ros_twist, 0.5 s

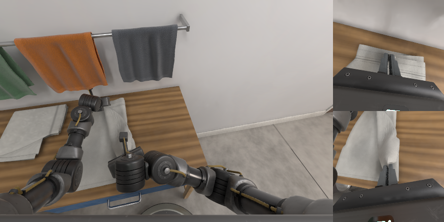R 348 154 958, 53 30 -79, 49 -87 -1, 4. L 708 367 847, 65 11 -75, 19 -98 2, 6. Base. Head 0 52. Camera 125 0 1519, 61 0 -79, 0 -100 0

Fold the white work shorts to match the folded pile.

right_twist: {linear: {x: 0.000, y: 0.000, z: 0.000}, angular: {x: 0.00, y: 0.00, z: 0.00}}
right_gripper: {position: 0.000}
left_twist: {linear: {x: -0.001, y: 0.010, z: 0.007}, angular: {x: -0.52, y: -0.02, z: -0.03}}
left_gripper: {position: 0.007}
cmd_vel: {linear: {x: 0.000, y: 0.000}, angular: {z: 0.000}}
head: {pan: 0.00, tilt: 0.00}
